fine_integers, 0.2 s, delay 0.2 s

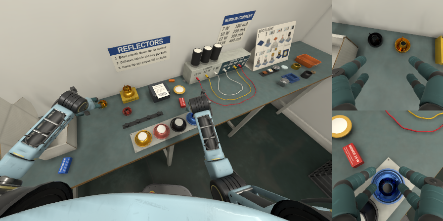R 545 -142 886, 51 -18 -84, -32 -95 1, 39, tips 19 -27 131, 19 28 131, -19 28 132, -19 -29 132. L 493 447 922, 47 36 -81, 60 -80 -1, 74, tips 19 45 131, 19 -45 131, -19 -45 131, -19 45 131. Base. Camera 126 7 1455, 58 4 -82, 7 -100 0
54539,-14221,88579,28875,-4739,8436,3887,1857,-2750,13081,1857,2757,13066,-1857,2783,13216,-1857,-2922,13205,49296,44721,92179,-26645,-8915,-8634,7356,1858,4461,13080,1857,-4514,13108,-1857,-4469,13117,-1857,4495,13101,0,0,0

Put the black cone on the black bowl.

54431,-14137,89420,28854,-4742,8498,3871,1857,-2804,13116,1857,2752,13072,-1857,2780,13103,-1857,-2757,13128,49205,44736,92195,-26648,-8920,-8640,7389,1858,4481,13079,1857,-4505,13054,-1857,-4529,13100,-1857,4495,13083,-4,-4,0
